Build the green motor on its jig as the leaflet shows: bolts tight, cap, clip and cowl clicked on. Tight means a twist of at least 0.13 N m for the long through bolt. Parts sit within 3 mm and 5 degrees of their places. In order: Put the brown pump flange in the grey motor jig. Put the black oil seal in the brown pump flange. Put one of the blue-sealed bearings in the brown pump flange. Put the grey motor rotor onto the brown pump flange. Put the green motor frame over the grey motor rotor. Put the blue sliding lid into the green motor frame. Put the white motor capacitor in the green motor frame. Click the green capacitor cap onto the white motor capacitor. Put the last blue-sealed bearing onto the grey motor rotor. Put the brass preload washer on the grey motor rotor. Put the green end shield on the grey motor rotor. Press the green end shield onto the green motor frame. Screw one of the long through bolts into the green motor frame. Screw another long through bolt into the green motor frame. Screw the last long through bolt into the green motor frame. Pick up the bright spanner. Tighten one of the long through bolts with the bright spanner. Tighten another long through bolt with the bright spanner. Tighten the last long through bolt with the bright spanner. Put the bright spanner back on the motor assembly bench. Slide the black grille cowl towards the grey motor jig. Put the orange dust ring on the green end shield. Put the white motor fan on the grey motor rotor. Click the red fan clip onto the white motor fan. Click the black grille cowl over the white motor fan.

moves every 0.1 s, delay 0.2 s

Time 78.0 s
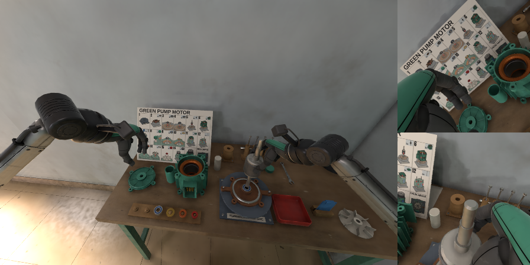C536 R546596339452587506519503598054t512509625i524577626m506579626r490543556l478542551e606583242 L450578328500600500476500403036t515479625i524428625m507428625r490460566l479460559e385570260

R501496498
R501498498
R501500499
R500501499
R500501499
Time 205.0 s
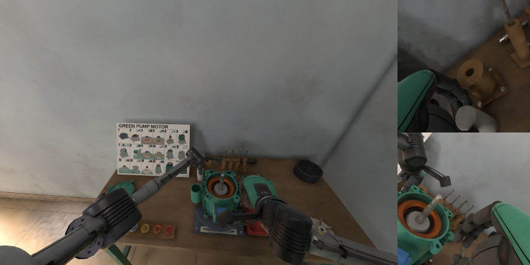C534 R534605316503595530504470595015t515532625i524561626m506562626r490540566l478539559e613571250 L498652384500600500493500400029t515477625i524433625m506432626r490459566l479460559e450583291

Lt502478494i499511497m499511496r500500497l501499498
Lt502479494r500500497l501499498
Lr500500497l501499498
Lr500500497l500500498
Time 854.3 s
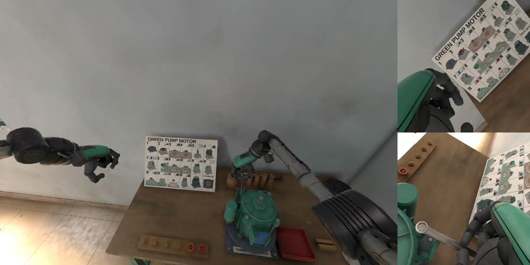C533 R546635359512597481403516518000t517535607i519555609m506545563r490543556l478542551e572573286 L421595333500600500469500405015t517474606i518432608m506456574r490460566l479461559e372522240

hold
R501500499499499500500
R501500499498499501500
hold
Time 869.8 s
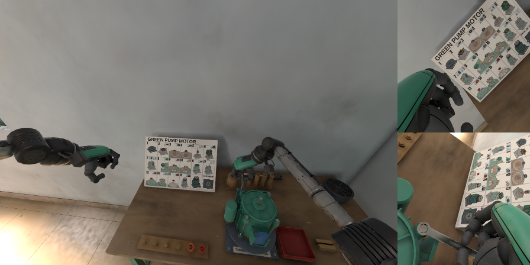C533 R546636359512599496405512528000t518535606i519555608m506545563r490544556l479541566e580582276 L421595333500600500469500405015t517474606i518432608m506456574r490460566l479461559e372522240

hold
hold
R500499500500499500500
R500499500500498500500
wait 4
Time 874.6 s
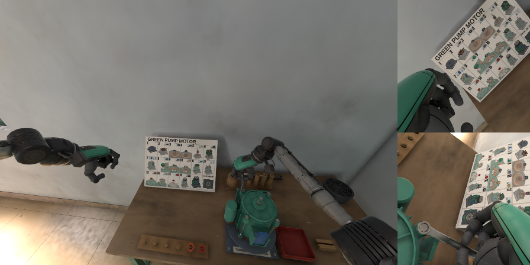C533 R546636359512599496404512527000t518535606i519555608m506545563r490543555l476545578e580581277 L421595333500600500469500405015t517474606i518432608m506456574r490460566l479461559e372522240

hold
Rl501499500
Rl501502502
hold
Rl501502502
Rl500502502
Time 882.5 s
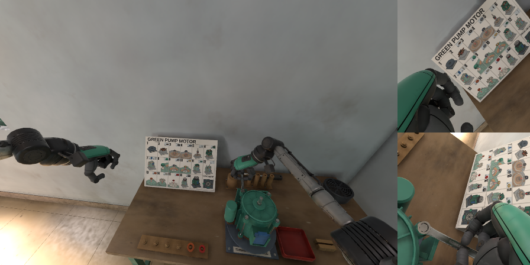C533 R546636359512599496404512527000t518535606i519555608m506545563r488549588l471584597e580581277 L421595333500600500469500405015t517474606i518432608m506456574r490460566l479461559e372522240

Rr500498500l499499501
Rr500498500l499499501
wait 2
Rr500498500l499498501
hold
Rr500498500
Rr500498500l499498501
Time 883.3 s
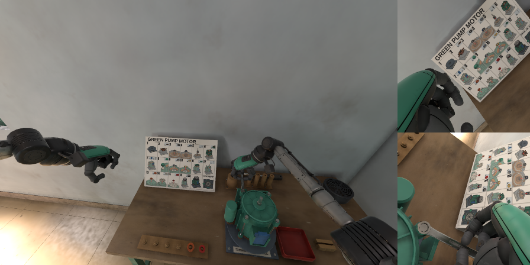C533 R546636359512599496404512527000t518535606i519555608m506545563r488544588l468580600e580581277 L421595333500600500469500405015t517474606i518432608m506456574r490460566l479461559e372522240

hold
Rr500498500
Rl499498501
Rr500498500
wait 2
Rr501498500l499498501
hold
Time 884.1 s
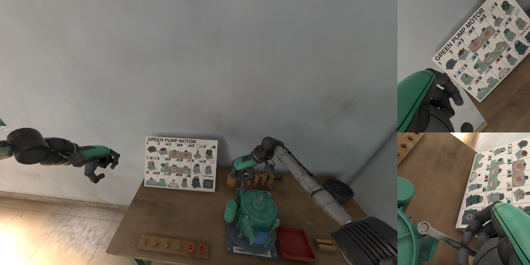C533 R546636359512599496404512527000t518535606i519555608m506545563r488540588l466577602e580581277 L421595333500600500469500405015t517474606i518432608m506456574r490460566l479461559e372522240

Rr501498500l499498501
Rr501498500l500498501
Rr501498500l500498501
Rr501498500
hold
Rr500500502l501498501
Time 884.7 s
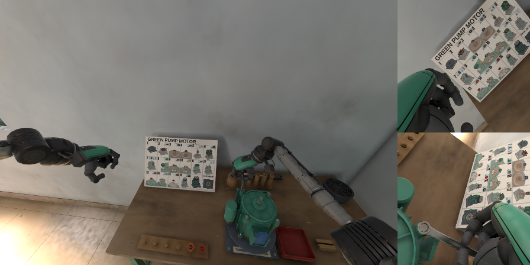C533 R546636359512599496404512527000t518535606i519555608m506545563r490537589l465573604e580581277 L421595333500600500469500405015t517474606i518432608m506456574r490460566l479461559e372522240

hold
Rr500501502
Rr500500502l500498501
hold
Rr500500502l501498501
Rr500500502
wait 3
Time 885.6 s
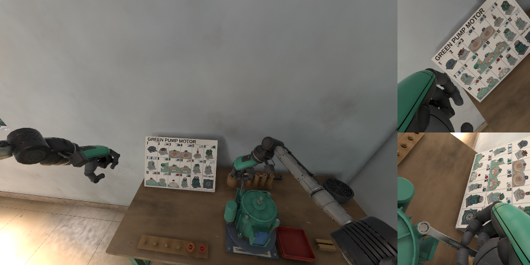C533 R546636359512599496404512527000t518535606i519555608m506545563r490537594l467569606e580581277 L421595333500600500469500405015t517474606i518432608m506456574r490460566l479461559e372522240

Rr499503504l502499501
hold
Rl502499501
Rr500502503l502499501
Rr500502503
Rl502500501
Rr500501502l501501500
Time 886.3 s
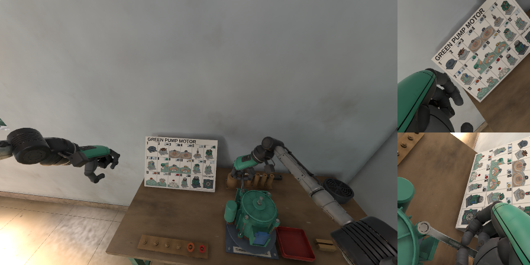C533 R546636359512599496404512527000t518535606i519555608m506545563r489540599l470568607e580581277 L421595333500600500469500405015t517474606i518432608m506456574r490460566l479461559e372522240

hold
hold
R500499500497499501500
R500499500493499501500
R500499500494499501500
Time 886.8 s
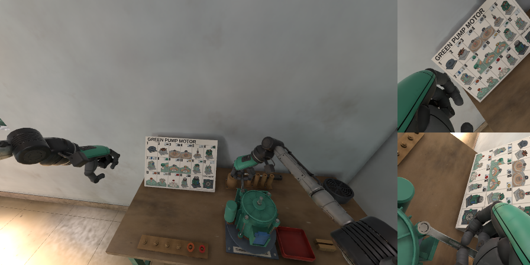C533 R546636359512599496404512526000t518535606i519555608m506545563r490542602l471569608e579581277 L421595333500600500469500405015t517474606i518432608m506456574r490460566l479461559e372522240

R500500500
hold
hold
R500500500497500500500
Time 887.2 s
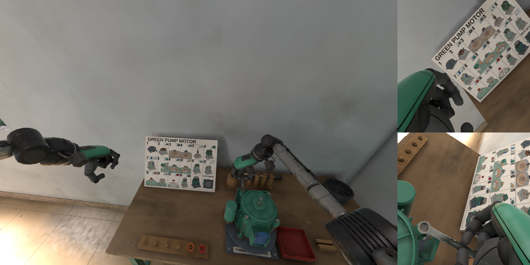C533 R546636359511599490404513525000t518535606i519555608m506545563r490542602l471569608e578579280 L421595333500600500469500405015t517474606i518432608m506456574r490460566l479461559e372522240

R500500501495500501500
R500500501496500501500
hold
hold
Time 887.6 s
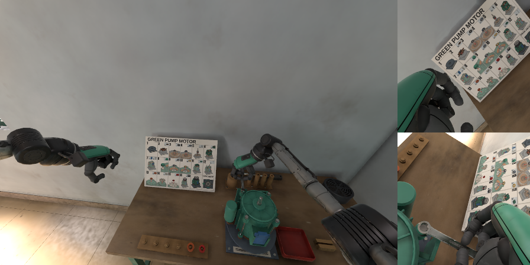C533 R546636359510599486404513524000t518535606i519555608m506545563r490542602l471569608e576577282 L421595333500600500469500405015t517474606i518432608m506456574r490460566l479461559e372522240

R500499499
hold
hold
R499495499503498500500
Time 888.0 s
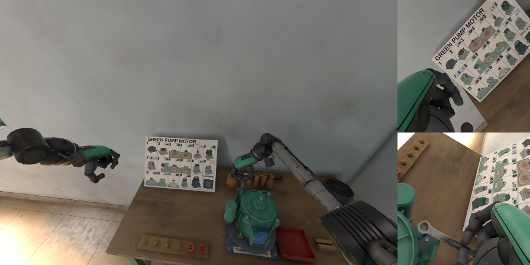C533 R546636359510598485404513524000t518535606i519555608m506545563r490542602l471569608e575577282 L421595333500600500469500405015t517474606i518432608m506456574r490460566l479461559e372522240

R498490496506496500500
R496486491508492500500
R495484487509488500500
R492485484506484500500
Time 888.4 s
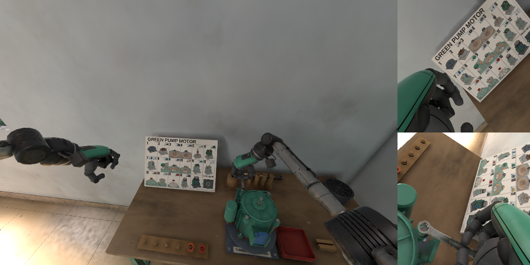C533 R546633358510599491403512521000t518535606i519555608m506545563r490542602l471569608e578578280 L421595333500600500469500405015t517474606i518432608m506456574r490460566l479461559e372522240

R491489483502481500500
R490491483500480500500
R490492484500480500500
R491494483500480500500
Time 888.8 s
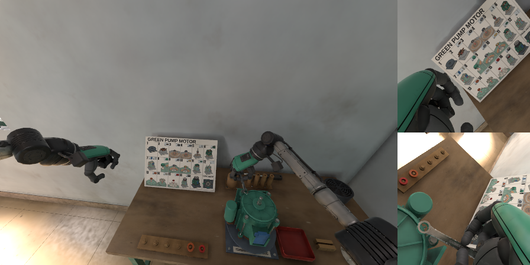C533 R542628352511599501401511496000t518535606i519555608m506545563r490542602l471569608e582581276 L421595333500600500469500405015t517474606i518432608m506456574r490460566l479461559e372522240

R491496483499480500500
R491498483499480500500
R490498483499481500500
R490498483500481500500
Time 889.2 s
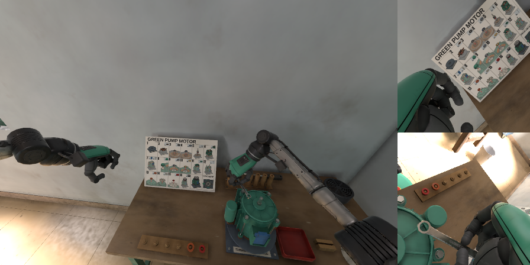C533 R538626345511599504406511468000t518535606i519555608m506545563r490542602l471569608e581581277 L421595333500600500469500405015t517474606i518432608m506456574r490460566l479461559e372522240

R490499483500480500500
R491500483500480500500
R491500483499480500500e499498503
R490500483499480500500e502495504
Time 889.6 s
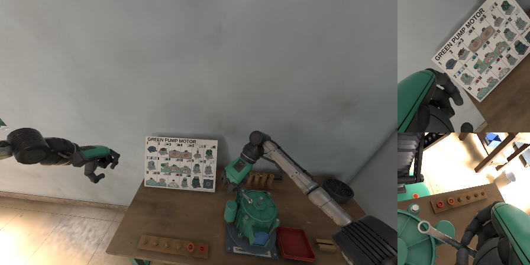C533 R535626339509599507416511447000t518535606i519555608m506545563r490542602l471569608e581581277 L421595333500600500469500405015t517474606i518432608m506456574r490460566l479461559e372522240

R491501484500480500500e504492505
R491502484500481500500e504492504
R490501483499481500500e503491505
R490503483499481500500e502491506
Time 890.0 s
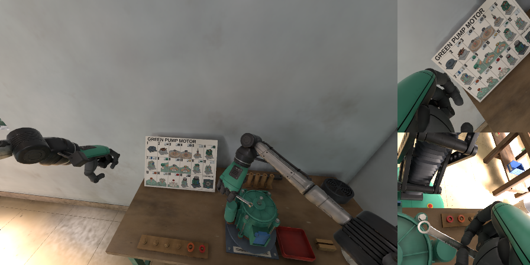C533 R530626331507599509437512423000t518535606i519555608m506545563r490542602l471569608e582579278 L421595333500600500469500405015t517474606i518432608m506456574r490460566l479461559e372522240

R491504483500480500500e502491506
R491505484500481500500e501491506
R491505485499482500500e500491506
R492504487499485500500e500490507
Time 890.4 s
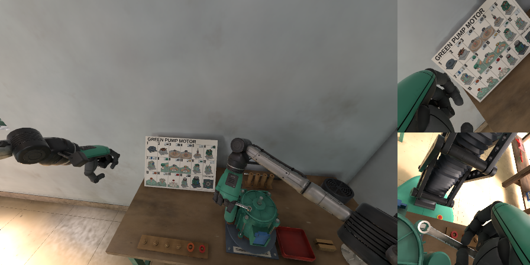C533 R526628324505599511460512409000t518535606i519555608m506545563r490542602l471569608e583575280 L421595333500600500469500405015t517474606i518432608m506456574r490460566l479461559e372522240

R494504489500487500500e500491506
R495505491500489500500e499495503
R496505493500492500500e498499502
R498504496
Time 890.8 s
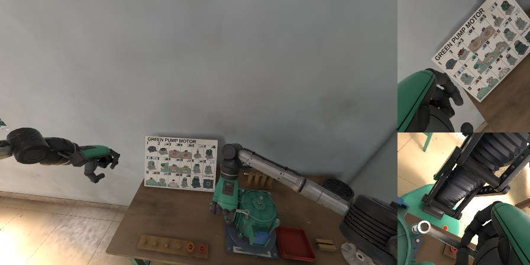C533 R524629320503599511477512403000t518535606i519555608m506545563r490542602l471569608e583572282 L421595333500600500469500405015t517474606i518432608m506456574r490460566l479461559e372522240

hold
hold
hold
R501501498500497500500
R502502496500494500500
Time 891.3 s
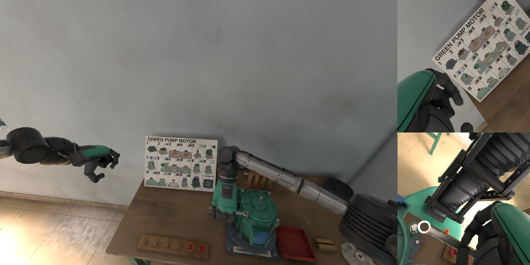C533 R523630319502599511482512402000t518535606i519555608m506545563r490542602l471569608e582572283 L421594333500600500469500405015t517474606i518432608m506456574r490460566l479461559e372522240

R503502495500492499500
R503502495500492499500e501495502
R503504496500493500500e502493503
R503506497500495500500e503493502
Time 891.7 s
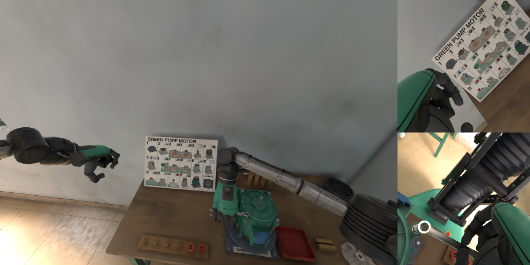C533 R524631318502599511490512401000t518535606i519555608m506545563r490542602l471569608e582571283 L421594333500600500469500405015t517474606i518432608m506456574r490460566l479461559e372522240

R502505498500497500500
hold
hold
R502496500500500506500
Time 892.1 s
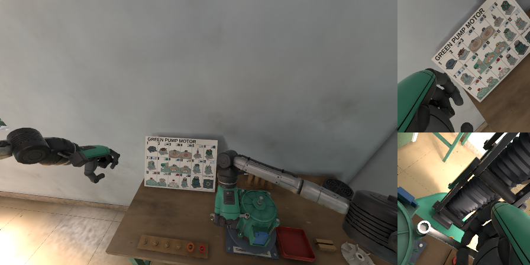C533 R525633316501599512497512401000t518535606i519555608m506545563r490542602l471569608e583570283 L421595333500600500469500405015t517474606i518432608m506456574r490460566l479461559e372522240

R503494500499499512500
R505493499498498515500
R504495499498498514500
R503498500499499510500
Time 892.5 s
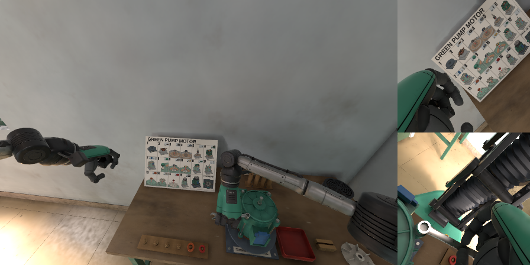C533 R525632317491599511496511401000t518535606i519555608m506545563r490542602l471569608e587570281 L421595333500600500469500405015t517474606i518432608m506456574r490460566l479461559e373522240

R501501500499500504500
R499502500
hold
R499501500
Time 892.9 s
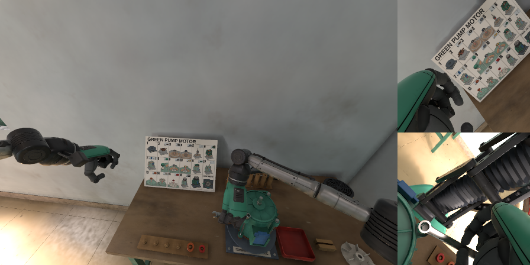C533 R526631316480597509496509400000t518535606i519555608m506545563r490542602l471569608e589571279 L421595333500600500469500405015t517474606i518432608m506456574r490460566l479461559e372522240

R499500499
hold
R498499500
R498500500500500498500
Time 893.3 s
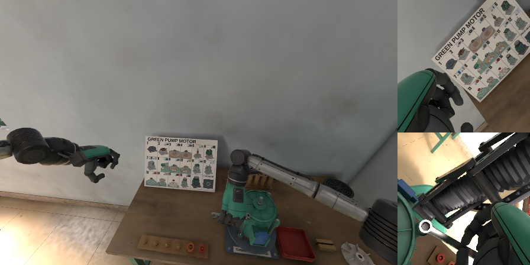C533 R525632316480598509496508400000t518535606i519555608m506545563r490542602l471569608e589571279 L421595333500600500469500405015t517474606i518432608m506456574r490460566l479461559e372522240

R498501500501500496500
R498503500501500494500
R498504500501500492500
R498505500500500491500
